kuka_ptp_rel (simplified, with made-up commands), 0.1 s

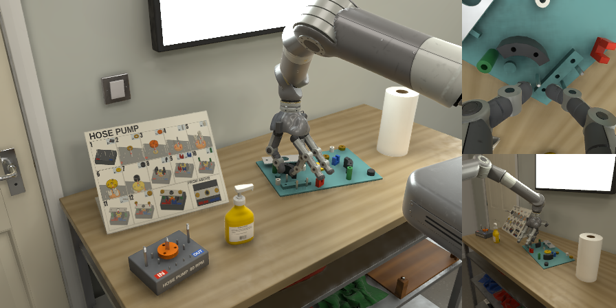R joints -33 70 -48 80 37 77 103, 661 68 889, -14 9 -99, -89 -45 9, 16, tips 0 -21 176, 30 123 158, 0 19 178, -30 124 157. Torso joints 875. Base. Camera -308 716 1535, 80 -38 -46, -44 -90 -1

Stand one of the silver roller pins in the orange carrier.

PTP_REL {A1 0.26, A2 0.46, A3 0.22, A4 -0.28, A5 0.29, A6 -0.29, A7 -0.01}
GRIP(17.2)
